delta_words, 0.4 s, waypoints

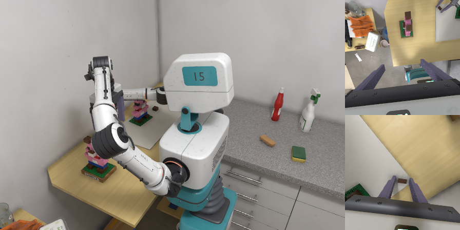R -348 981 1317, 0 100 0, -97 0 -26, 47. L -244 625 874, 0 100 0, 46 0 89, 128. Base. Camera 1004, 0 55 84, 100 0 0

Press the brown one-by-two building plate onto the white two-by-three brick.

R down 2 close 40 L right 0 B500500500
